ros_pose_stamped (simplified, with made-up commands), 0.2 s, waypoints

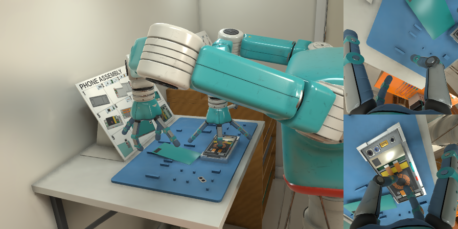R 337 2 44, -1 0 -100, -32 95 0, 20, tips 0 -17 123, 96 0 108, 0 17 123, -96 0 109. L 481 207 126, 0 1 -100, -22 -98 -1, 59, tips 0 36 123, 96 0 108, 0 -37 124, -96 0 109. Base. Camera 83 892 480, 40 -85 -33, -91 -39 -9
right_pose: {position: {x: 0.3373, y: 0.0025, z: 0.0442}, orientation: {x: 0.160, y: -0.987, z: 0.000, w: 0.003}}
right_gripper: {position: 0.0201}
right_thumb: {thumb_x: 0.0000, thumb_y: -0.0166, thumb_z: 0.1232}
right_index: {index_x: 0.0963, index_y: 0.0000, index_z: 0.1084}
right_middle: {middle_x: 0.0000, middle_y: 0.0169, middle_z: 0.1233}
right_ring: {ring_x: -0.0962, ring_y: 0.0000, ring_z: 0.1086}
left_pose: {position: {x: 0.4814, y: 0.2071, z: 0.1257}, orientation: {x: -0.994, y: 0.111, z: 0.002, w: 0.003}}
left_gripper: {position: 0.0590}
left_thumb: {thumb_x: 0.0000, thumb_y: 0.0358, thumb_z: 0.1234}
left_index: {index_x: 0.0961, index_y: 0.0000, index_z: 0.1084}
left_middle: {middle_x: 0.0000, middle_y: -0.0366, middle_z: 0.1236}
left_ring: {ring_x: -0.0961, ring_y: 0.0000, ring_z: 0.1085}
base: {forward: 0.0000, left: 0.0000, turn_left: 0.000}

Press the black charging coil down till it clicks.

right_pose: {position: {x: 0.3380, y: 0.0024, z: 0.0400}, orientation: {x: 0.160, y: -0.987, z: 0.000, w: 0.003}}
right_gripper: {position: 0.0204}
right_thumb: {thumb_x: 0.0000, thumb_y: -0.0161, thumb_z: 0.1230}
right_index: {index_x: 0.0963, index_y: 0.0000, index_z: 0.1083}
right_middle: {middle_x: 0.0000, middle_y: 0.0167, middle_z: 0.1233}
right_ring: {ring_x: -0.0965, ring_y: 0.0000, ring_z: 0.1085}
left_gripper: {position: 0.0586}
left_thumb: {thumb_x: 0.0000, thumb_y: 0.0357, thumb_z: 0.1234}
left_index: {index_x: 0.0963, index_y: 0.0000, index_z: 0.1082}
left_middle: {middle_x: 0.0000, middle_y: -0.0371, middle_z: 0.1234}
left_ring: {ring_x: -0.0964, ring_y: 0.0000, ring_z: 0.1083}
